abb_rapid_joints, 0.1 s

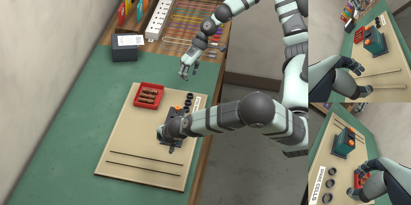R joints 152 42 15 118 11 -19 -72, 464 -200 997, 0 0 -100, 59 81 0, 34, tips 12 16 104, 20 63 105, 6 63 105, -9 34 55. L joints 153 31 5 118 -5 -19 -67, 466 191 998, 1 0 -100, -56 83 0, 34, tips 13 -16 104, 20 -63 105, 5 -63 105, -8 -34 55. Torso joints 721. Base. Camera 265 1357 2236, 16 -73 -66, -97 -23 2
T_ROB_R: MoveAbsJ [152.1,41.8,15.1,118.1,10.6,-19.1,-71.9], vmax, fine, tool0;
T_ROB_R: g_MoveTo 33.9;
T_ROB_R: Set_thumb [12.0,16.3,104.0];
T_ROB_R: Set_index [20.3,62.7,105.3];
T_ROB_R: Set_middle [5.7,62.9,104.8];
T_ROB_R: Set_ring [-8.8,33.9,54.9];
T_ROB_L: MoveAbsJ [153.2,30.6,5.1,117.6,-5.2,-19.5,-67.3], vmax, fine, tool0;
T_ROB_L: g_MoveTo 33.9;
T_ROB_L: Set_thumb [12.5,-16.1,104.2];
T_ROB_L: Set_index [20.0,-62.6,105.3];
T_ROB_L: Set_middle [5.3,-62.6,105.1];
T_ROB_L: Set_ring [-8.2,-34.1,55.1];
Set_torso [721.0];
Set_base [0.0,0.0,0.0];

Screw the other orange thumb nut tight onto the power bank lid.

Stop;
